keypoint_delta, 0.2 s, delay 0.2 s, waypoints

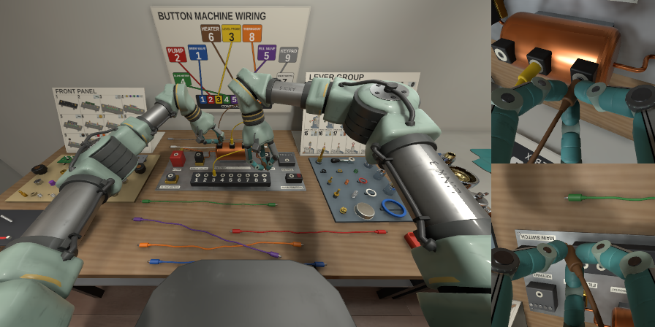R 61 383 407, 24 96 -16, -80 29 52, 9, tips 0 -14 145, 9 6 145, -10 7 145. L -115 425 611, 43 87 26, -74 50 -45, 8, tips 0 10 142, 9 -9 144, -10 -9 144. Base. Head 0 42. Camera 547, 0 68 74, 100 0 0

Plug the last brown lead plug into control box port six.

R500500501493502504507497495t500509495i486495492m515493492 L501513500502498501496503497t500490495i475513482m526512482 B500500500
